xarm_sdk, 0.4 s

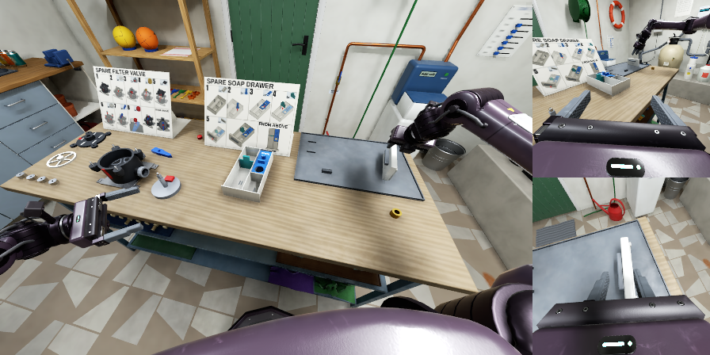R 552 -600 134, 49 -37 -79, -60 -80 0, 44. L 456 277 138, 27 -96 -7, -96 -26 -11, 110. Base. Camera 132 -16 544, 66 -13 -74, -20 -98 0
right.set_servo_cartesian([552.3, -599.6, 134.2, 179.7, -38.1, -36.6])
right.set_gripper_position(338)
left.set_servo_cartesian([455.5, 276.9, 137.7, -124.1, -82.7, -130.5])
left.set_gripper_position(850)
base.move(0.0, 0.0, 0.0)

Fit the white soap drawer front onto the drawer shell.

right.set_servo_cartesian([555.4, -616.1, 115.0, 179.7, -38.0, -36.1])
left.set_servo_cartesian([455.4, 276.9, 137.8, -123.7, -82.6, -130.9])
base.move(0.1, 0.0, 0.0)
